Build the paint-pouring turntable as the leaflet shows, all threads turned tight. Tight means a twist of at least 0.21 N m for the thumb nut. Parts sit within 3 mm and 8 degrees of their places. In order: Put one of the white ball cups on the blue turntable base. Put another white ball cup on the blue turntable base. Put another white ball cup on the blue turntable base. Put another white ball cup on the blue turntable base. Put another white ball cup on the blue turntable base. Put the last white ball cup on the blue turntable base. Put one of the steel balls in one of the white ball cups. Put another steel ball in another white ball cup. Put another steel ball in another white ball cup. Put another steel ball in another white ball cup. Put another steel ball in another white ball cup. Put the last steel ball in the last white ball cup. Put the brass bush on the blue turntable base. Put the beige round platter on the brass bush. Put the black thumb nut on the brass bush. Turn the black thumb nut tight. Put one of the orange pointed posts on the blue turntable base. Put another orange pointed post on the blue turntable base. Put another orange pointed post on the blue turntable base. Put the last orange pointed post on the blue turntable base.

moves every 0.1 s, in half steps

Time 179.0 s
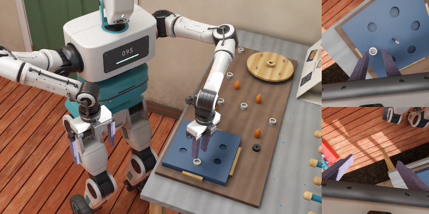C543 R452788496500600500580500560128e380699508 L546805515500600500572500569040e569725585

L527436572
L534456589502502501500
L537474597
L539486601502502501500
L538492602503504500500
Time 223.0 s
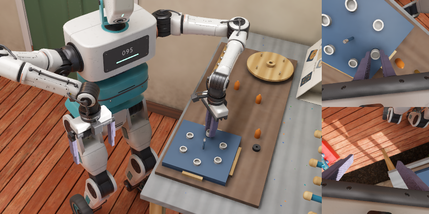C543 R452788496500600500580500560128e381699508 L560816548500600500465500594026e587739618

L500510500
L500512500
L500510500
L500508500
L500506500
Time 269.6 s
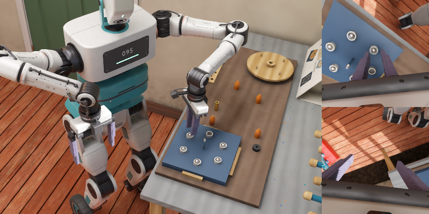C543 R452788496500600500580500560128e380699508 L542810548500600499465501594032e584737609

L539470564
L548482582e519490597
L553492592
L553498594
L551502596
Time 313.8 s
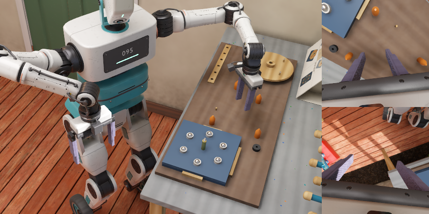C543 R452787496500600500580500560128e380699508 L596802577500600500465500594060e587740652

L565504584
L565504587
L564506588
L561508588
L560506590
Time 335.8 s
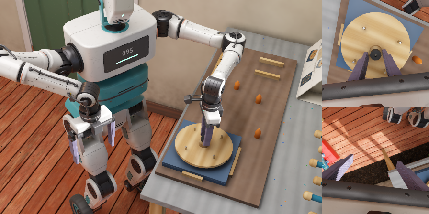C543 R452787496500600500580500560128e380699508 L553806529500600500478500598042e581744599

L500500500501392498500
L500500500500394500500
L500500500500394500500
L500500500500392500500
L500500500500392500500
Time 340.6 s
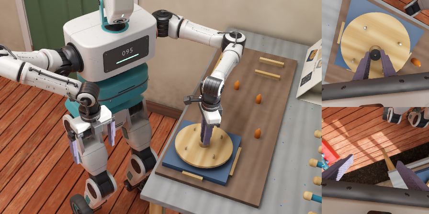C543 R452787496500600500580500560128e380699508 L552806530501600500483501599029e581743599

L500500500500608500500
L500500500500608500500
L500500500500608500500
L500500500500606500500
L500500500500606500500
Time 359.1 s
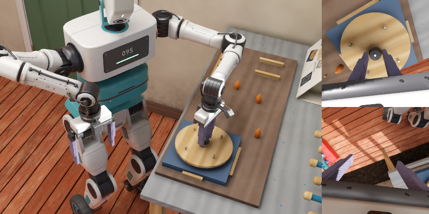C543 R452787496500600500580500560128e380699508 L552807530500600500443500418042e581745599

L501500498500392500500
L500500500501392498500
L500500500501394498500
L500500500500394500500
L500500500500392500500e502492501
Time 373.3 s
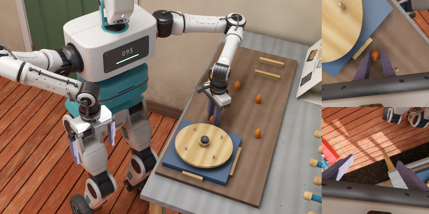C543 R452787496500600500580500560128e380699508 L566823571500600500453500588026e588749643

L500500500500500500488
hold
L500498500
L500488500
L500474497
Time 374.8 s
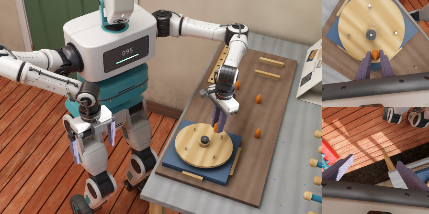C543 R452787496500600500580500560128e381699508 L564798537499600501453499588023e583740606

L497496404
L497502415
L499512435
L501522456
L501522477
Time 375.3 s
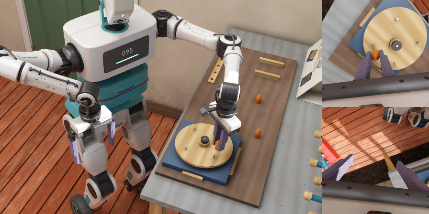C543 R452788496500600500580500560128e381699508 L563800514500600501454499589023e574740588

L501516493
L501508498
hold
hold
hold
L497502500
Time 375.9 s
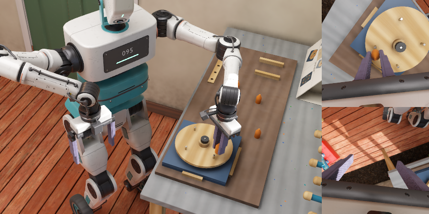C543 R452787496500600500580500560128e380699508 L563802513500600500454500589023e573741587

L494504498
L491506498
L490506496
L491506495
L491506495
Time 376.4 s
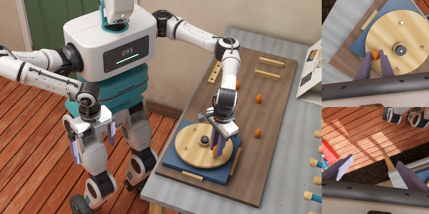C543 R452787496500600500580500560128e380699508 L561803512500600500454500589023e572741586

L493506496
L496506499
L500506500
L500508500
L500512500
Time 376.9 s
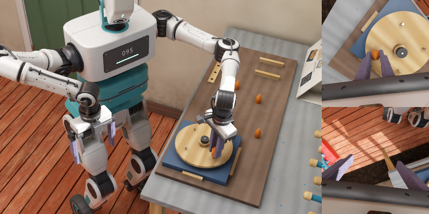C543 R452787496500600500580500560128e380699508 L560805512500600500454500589023e572742586

L500512500
L500512500
L500510500
L500512500
L500512500
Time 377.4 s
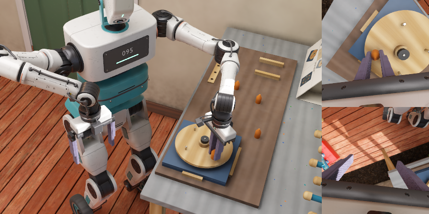C543 R452787496500600500580500560128e380699508 L560809512500600500454500589023e572744586

L500510500
hold
hold
L500500500500500500513
hold
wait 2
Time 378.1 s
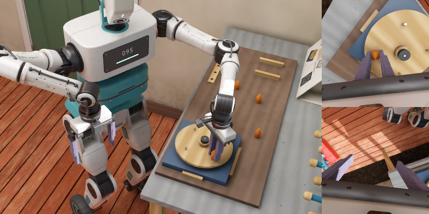C543 R452787496500600500580500560128e380699508 L560809512500600500454500589023e572744586

L500498500
hold
L500496500
L500492500
L500476500
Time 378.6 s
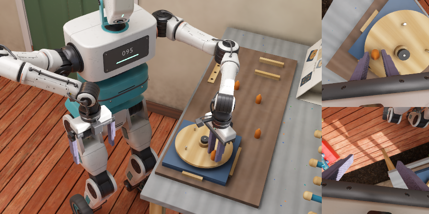C543 R452787496500600500580500560128e380699508 L560808512500600500454500589036e572744586

L502460501
L505440504
L514432512500500500503
L539446529
L562472547
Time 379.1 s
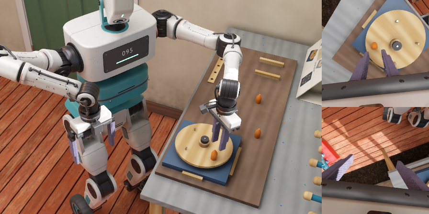C543 R451788496500600500580500560128e380699508 L564794515500600499454501589036e574737589

L573500559
L575516560500500500503
L575522560
L576522559
L576522559
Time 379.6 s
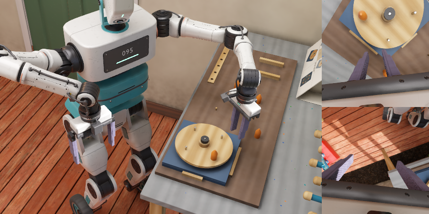C543 R452787496500600500580500560128e380699508 L584797531500600499454501589039e584740606

L575522560
L573522559
L573522559
L568524552
L560526547
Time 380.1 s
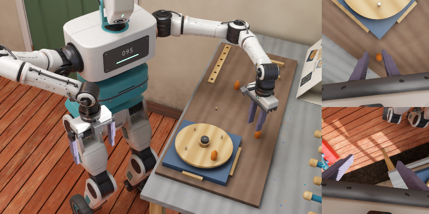C543 R452787496500600500580500560128e380699508 L604803547500600499454501589039e588743621

L542528534
L527530521
L515526510
L506518505
L500508500
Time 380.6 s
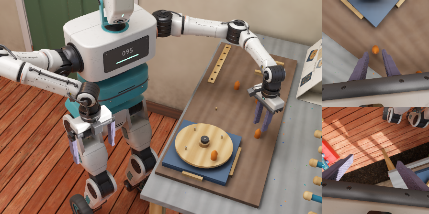C543 R452787496500600500580500560128e380699508 L611810553500600500454500589039e588745625

hold
hold
hold
L500510500
L501522498
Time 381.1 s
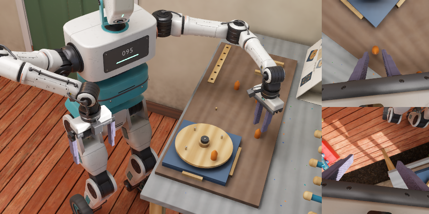C543 R452787496500600500580500560128e380699508 L611811552500600500454500589039e588746625

L501538498
L500546500
L500542500
L500530500500500500487
L500518500
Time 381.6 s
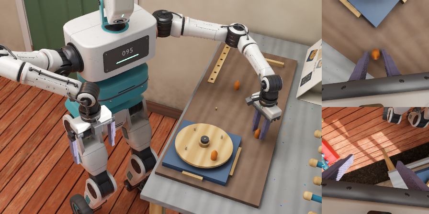C543 R452787496500600500580500560128e380699508 L611821552500600500454500589039e588750624

L500510500
hold
hold
L500500500500500500488
hold
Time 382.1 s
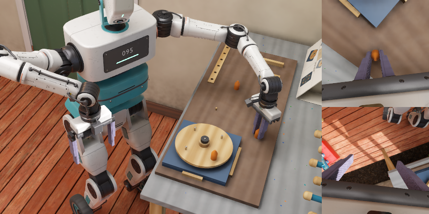C543 R452787496500600500580500560128e380699508 L611823552500600500454500589023e588750624

L500498500e501490498
L500488500
L496476499
L486460495
L474448490
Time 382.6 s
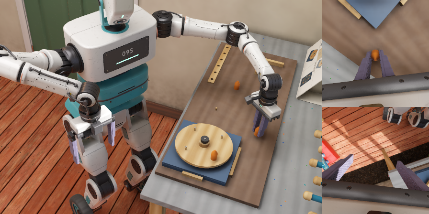C543 R452787496500600500580500560128e380699508 L610818552500600500454500589023e588747624

L453440480
L430440473
L416448468
L411458467502500501500
L410466466
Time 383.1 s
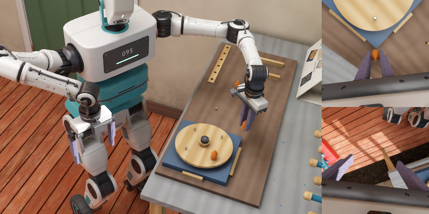C543 R452787496500600500580500560128e380699508 L591803545501600500454500589023e587742620

L407472463
L406476465
L404478464
L404480464
L405482462
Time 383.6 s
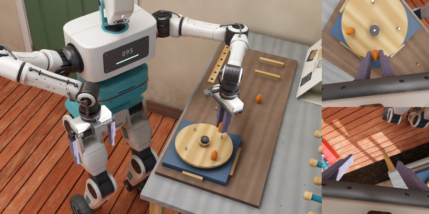C543 R452787496500600500580500560128e380699508 L568797536500600500454500589023e584739607

L405486462
L406492465
L414504467
L427516471e473500455
L451528480e481504470
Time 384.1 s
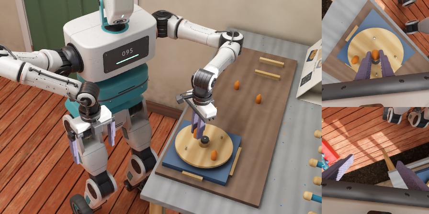C543 R452787496500600500580500560128e381699508 L542796525500600500454500589023e576738592

L471532490
L486528495
L496516499
L500508500
hold
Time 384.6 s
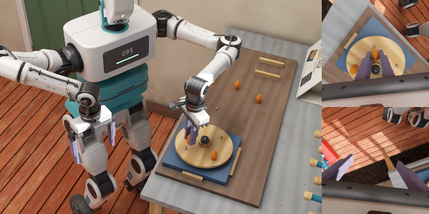C543 R452787496500600500580500560128e380699508 L537802524500600500454500589023e575740589

hold
hold
L498500499
L494502498
L491504495
L491506495
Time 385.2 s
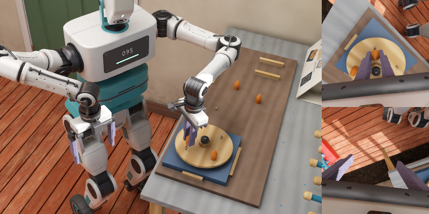C543 R452787496500600500580500560128e380699508 L536802523500600500454500589023e574741589

L491506495
L491506495
L491506495
L494506498
L497506500
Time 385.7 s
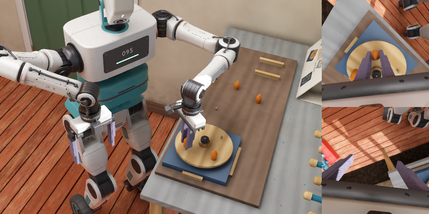C543 R452788496500600500580500560128e380699508 L534804522500600500454500589023e573741587

L500506500
L500508500
L500512500
L500512500
L500512500
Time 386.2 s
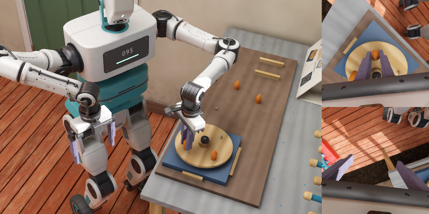C543 R452787496500600500580500560128e380699508 L534807522500600500454500589023e573743587

L500512500
L500512500
L500510500
L500508500
hold
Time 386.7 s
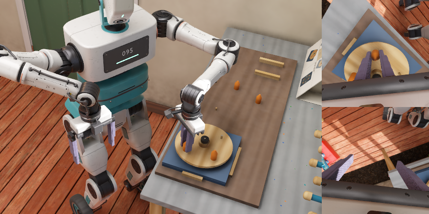C543 R452787496500600500580500560128e380699508 L534809522500600500454500589023e573744587

hold
hold
L500500500500500500513
L500498500
hold
hold
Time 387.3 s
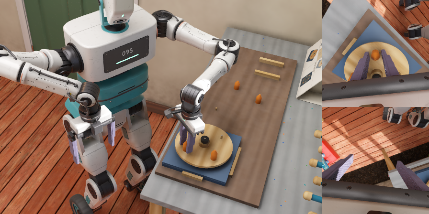C543 R452787496500600500580500560128e380699508 L534809522500600500454500589036e573744587

hold
L500498500
L500496500
L500490500
L500476500
L502458501
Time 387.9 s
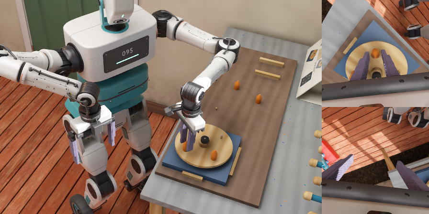C543 R452787496500600500580500560128e380699508 L534806522500600500454500589036e573743587

L506438505
L518426516500500500503
L541444539
L563474558
L575498569
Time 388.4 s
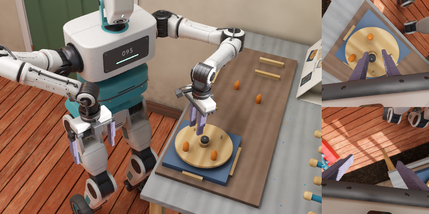C543 R452788496500600500580500560128e380699508 L545792532500600499454501589039e578737596

L577510573
L577516573
L575518572
L575518572
L577516573
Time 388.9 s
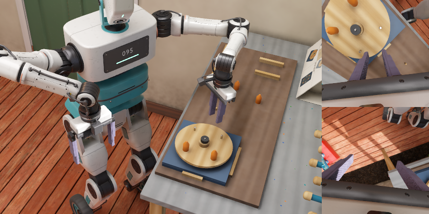C543 R452787496500600500580500560128e380699508 L566797552500600499454501589039e588740621

L577516573
L575516572e503500585
L577514570
L577514570
L575516572
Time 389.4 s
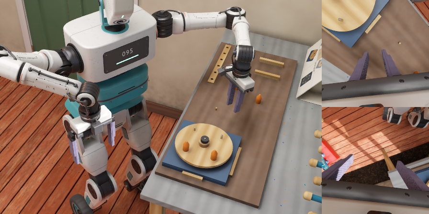C543 R452787496500600500580500560128e380699508 L584800570500600499454500589039e588742645

L577516573
L578516572
L577516570
L575516572
L575514572
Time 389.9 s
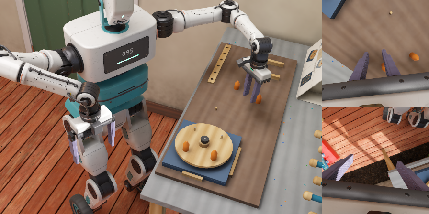C543 R452787496500600500580500560128e380699508 L607805592499600500454500589039e584744661

L571514565
L562514557
L550514546
L538514536
L524512521
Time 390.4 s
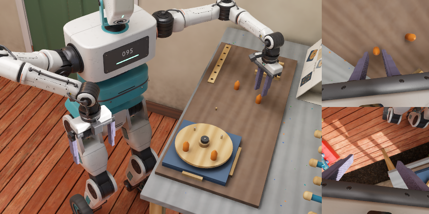C543 R452787496500600500580500560128e380699508 L621809605499600500454500589039e581745668

L511512509
hold
L500502500
hold
hold
L498510499
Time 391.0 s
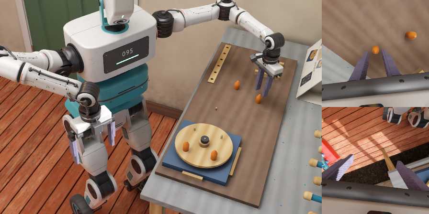C543 R452787496500600500580500560128e380699508 L622810605500600500454500589039e581745668

L497524500
L499538502
L500546500
L500542500
L500530500498500499487
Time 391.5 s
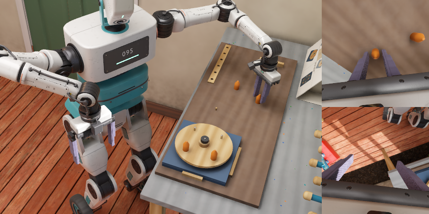C543 R452787496500600500580500560128e380699508 L622820605500600500454500589039e581746668

L500518500
L500510500
L500504500
Le503492500
L500500500500500500488
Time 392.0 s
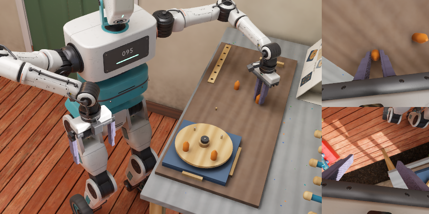C543 R452787496500600500580500560128e380699508 L622822605500600500454500589023e581746668

hold
L500498500
L497490497
L491482489
L478476470
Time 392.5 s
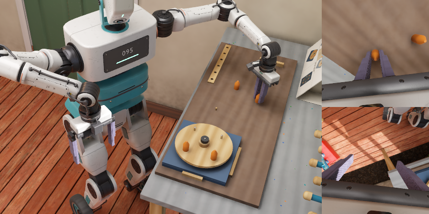C543 R452788496500600500580500560128e380699508 L621821604500600500454501589023e581745668

L464476450
L452476431
L441474419502500501500
L437474415
L438474413
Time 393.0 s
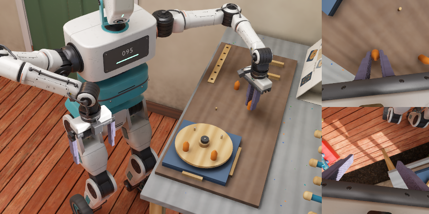C543 R452787496500600500580500560128e381699508 L607814586500600501454500589023e585745657

L438472413e517494435
L438474413e515488428
L438474413
L438474413
L438474413
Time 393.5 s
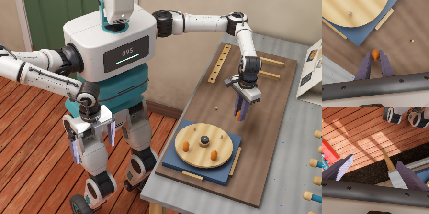C543 R452787496500600500580500560128e381699508 L589806559500600501454500589023e589743637

L438474416
L443476420
L450480429
L461488444
L470494458
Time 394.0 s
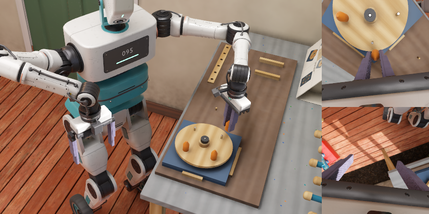C543 R452788496500600500580500560128e381699508 L575801541500600501454500589023e586742616

L481502476
L492508491
L498508499
hold
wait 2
L497502500
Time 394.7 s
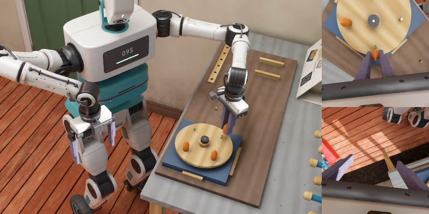C543 R452787496500600500580500560128e380699508 L573802538500600500454500589023e586742612

L494506498
L490506496
L490506496
L490506496
L490506496
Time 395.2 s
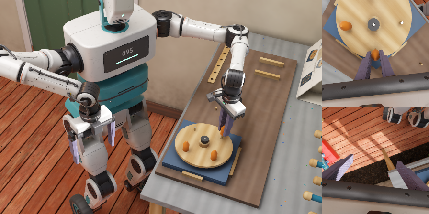C543 R452787496500600500580500560128e380699508 L571803538500600500454500589023e585743611

L491504498
L496506499
L498508499
L500510500
L500510500
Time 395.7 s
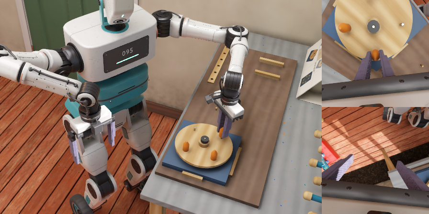C543 R452787496500600500580500560128e380699508 L570805537500600500454500589023e585744611

L500510500
L500510500
L500512500
L500512500
L500512500
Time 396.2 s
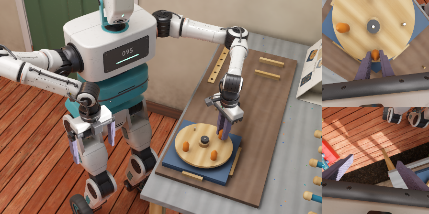C543 R452787496500600500580500560128e380699508 L570808537500600500454500589023e585745611

L500510500
hold
hold
L500500500500500500513
hold
L500498500
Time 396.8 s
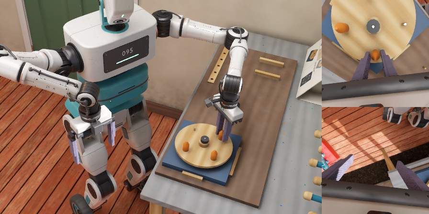C543 R452788496500600500580500560128e380699508 L570809537500600500454500589036e585745611

hold
hold
hold
L500496500
L500490500
L498474499
